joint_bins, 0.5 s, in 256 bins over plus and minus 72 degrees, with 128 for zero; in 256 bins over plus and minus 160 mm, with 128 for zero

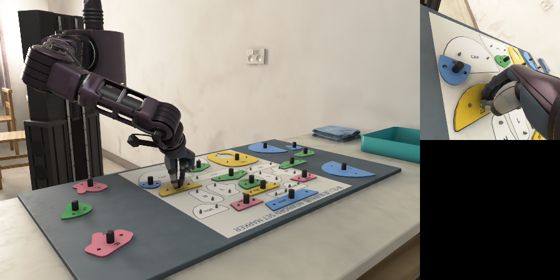R joints 81 58 -105 81 131 -60 -96, 461 -241 29, 4 3 -100, -16 99 2, 8, tips 13 27 104, 20 46 105, 5 50 105, -8 34 50, -18 34 46. Torso joints 639. Base. Camera 836 -985 333, -35 91 -23, 93 36 0

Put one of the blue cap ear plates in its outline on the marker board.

132 130 129 132 127 125 132 71 128 123 128 128 137 128 128 134 128 128 128 130 128 128 129 128 128 128 128
